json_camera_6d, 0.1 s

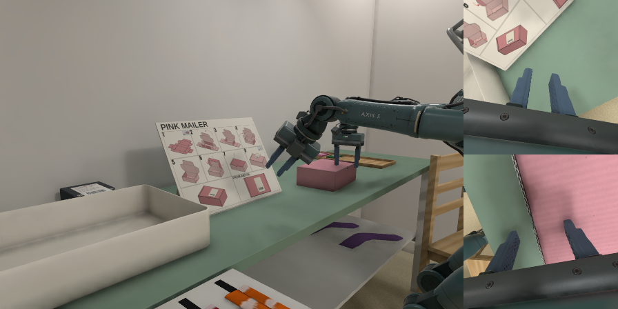R 449 35 1269, 0 99 17, -78 -11 62, 66. L 117 35 872, -52 69 51, 81 58 4, 26. Base. Camera 331, 0 -99 -17
{"right": {"position": [0.449, 0.035, 1.269], "rotation": [-0.627, 0.127, -0.769, -0.779, -0.108, 0.617], "gripper": 0.066}, "left": {"position": [0.117, 0.035, 0.872], "rotation": [0.273, -0.434, 0.859, 0.812, 0.582, 0.036], "gripper": 0.026}, "base": [0.000, 0.000, 0.000]}

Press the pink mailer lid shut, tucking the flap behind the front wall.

{"right": {"position": [0.449, 0.037, 1.271], "rotation": [-0.631, 0.127, -0.766, -0.776, -0.108, 0.621], "gripper": 0.066}, "left": {"position": [0.083, 0.040, 0.834], "rotation": [0.340, -0.283, 0.897, 0.795, 0.596, -0.114], "gripper": 0.026}, "base": [0.000, 0.000, 0.000]}
